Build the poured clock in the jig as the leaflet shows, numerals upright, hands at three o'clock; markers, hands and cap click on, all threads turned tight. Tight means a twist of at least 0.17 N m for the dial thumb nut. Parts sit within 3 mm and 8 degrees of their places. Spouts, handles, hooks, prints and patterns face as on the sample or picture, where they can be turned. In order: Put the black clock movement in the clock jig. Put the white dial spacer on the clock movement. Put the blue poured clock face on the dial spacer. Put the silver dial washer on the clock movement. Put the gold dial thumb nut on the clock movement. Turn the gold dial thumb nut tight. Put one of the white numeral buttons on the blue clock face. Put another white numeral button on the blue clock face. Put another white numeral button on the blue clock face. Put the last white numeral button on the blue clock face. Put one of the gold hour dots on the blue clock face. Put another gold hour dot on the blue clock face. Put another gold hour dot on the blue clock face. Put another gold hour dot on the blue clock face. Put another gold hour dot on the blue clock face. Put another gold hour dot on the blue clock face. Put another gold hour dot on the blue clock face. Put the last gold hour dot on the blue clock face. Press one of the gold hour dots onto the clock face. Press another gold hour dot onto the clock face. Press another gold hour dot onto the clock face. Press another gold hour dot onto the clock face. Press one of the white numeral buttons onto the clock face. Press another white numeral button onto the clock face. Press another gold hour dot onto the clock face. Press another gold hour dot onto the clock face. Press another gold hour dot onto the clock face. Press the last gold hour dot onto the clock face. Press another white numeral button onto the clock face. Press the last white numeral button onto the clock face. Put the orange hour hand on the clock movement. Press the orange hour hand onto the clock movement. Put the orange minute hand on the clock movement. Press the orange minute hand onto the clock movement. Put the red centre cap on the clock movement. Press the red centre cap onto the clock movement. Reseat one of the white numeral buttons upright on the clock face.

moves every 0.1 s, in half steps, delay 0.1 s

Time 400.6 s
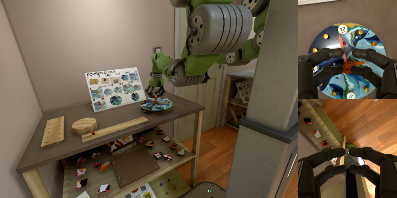C520 R597568503500600500600500494005t518489631i518510631m482511631r482489630e614515429 L506575461488594532594500534013t519515630i518486631m482485630r482515631e532522366

L501508496500516500500
L502508498r500494497
L502508498
L500510498m500505498
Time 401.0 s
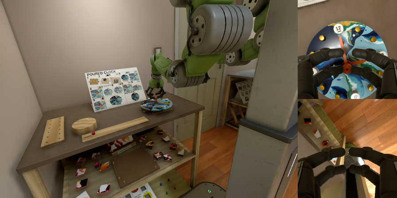C520 R597567503500600500600500494005t518489631i518510631m482511631r482489630e614515429 L507576461491594533597500525013t519515630i518486631m482485631r482515630e532523366

L500512498
L500512498
L502512498m500506498
hold
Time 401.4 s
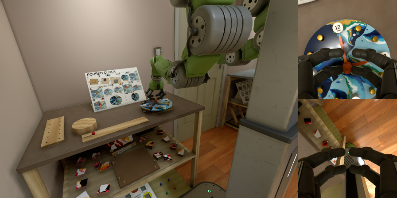C520 R597568503500600500600500494005t518489631i518510631m482511631r482489630e614515429 L507579461491594533597500525013t519515630i518486631m482485631r482515630e532523366

L500502498
hold
Lr500494498
Lt500503500i500497500m500503498r500497498
Lt500505500i500494500m500499499r500501499
Lm500498499r500502499
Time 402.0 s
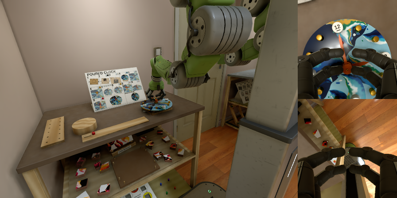C520 R597568503500600500600500494005t518489631i518510631m482511631r482489630e614515429 L507580461491594533597500525014t519515631i518485631m482485631r482515630e532524366

Lm500497499r500503499
Lm500497500
Lm500497500r500503500
Lm500498501r500502501
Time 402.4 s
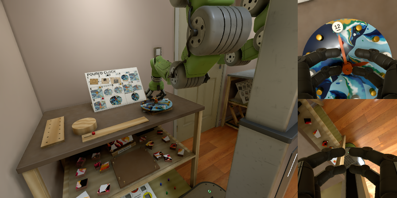C520 R597568503500600500600500494005t518489631i518510631m482511631r482489630e614515429 L507580461491594533597500525023t519520630i518480631m482483629r482517629e532524366

Lm500498501
Lr500501501
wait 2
L502490498494500499500
L502482498485500496500
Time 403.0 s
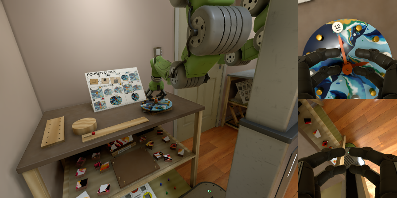C520 R597568503500600500600500494005t518489631i518510631m482511631r482489630e614515429 L507580461491594533597500525024t519520630i518480631m482480630r482520630e532524366

L500484500479500495500
L498492502475500494500e486486555
L500496502483500494500e490492540
L500498500494500499500
